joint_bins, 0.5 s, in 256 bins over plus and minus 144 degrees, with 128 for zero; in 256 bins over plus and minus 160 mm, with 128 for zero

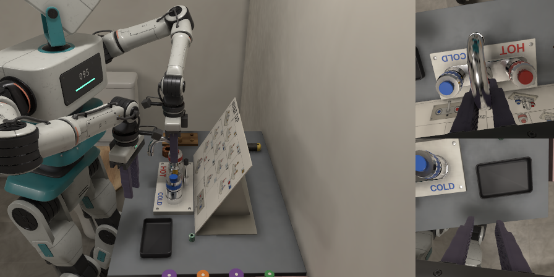R joints 104 41 -105 125 96 -79 78, 351 -139 149, 0 0 -100, 7 -100 0, 37. L joints 114 20 -119 107 -73 65 97, 402 65 138, 0 0 -100, -33 94 0, 18. Torso joints 382. Base. Camera 780 -858 840, -23 81 -53, 96 29 3

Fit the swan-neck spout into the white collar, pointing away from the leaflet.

128 128 128 128 128 128 128 74 127 128 127 128 127 127 128 0 128 128 128 128
